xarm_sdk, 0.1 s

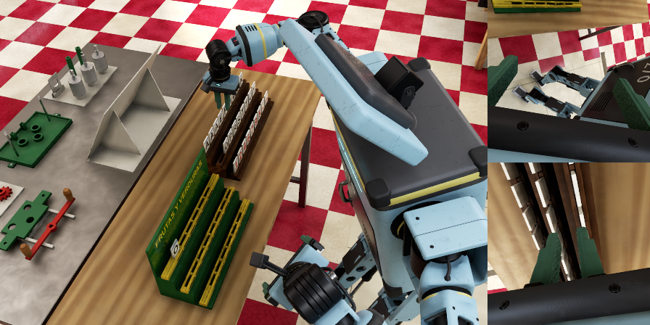R 366 -571 185, 0 0 -100, 89 -46 0, 20. L 320 211 414, 3 -70 -71, -74 -49 46, 110. Base. Camera 448 701 1253, -7 -68 -73, -99 16 -4
right.set_servo_cartesian([365.9, -570.6, 185.1, -179.9, -0.2, 62.7])
right.set_gripper_position(154)
left.set_servo_cartesian([320.3, 210.7, 413.6, 147.4, -32.1, -37.5])
left.set_gripper_position(850)
base.move(0.0, 0.0, 0.0)

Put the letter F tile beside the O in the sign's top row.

right.set_servo_cartesian([360.1, -611.7, 175.2, -179.9, -0.1, 62.8])
left.set_servo_cartesian([320.1, 210.7, 413.8, 147.4, -32.1, -37.6])
base.move(-0.1, -0.1, 0.0)
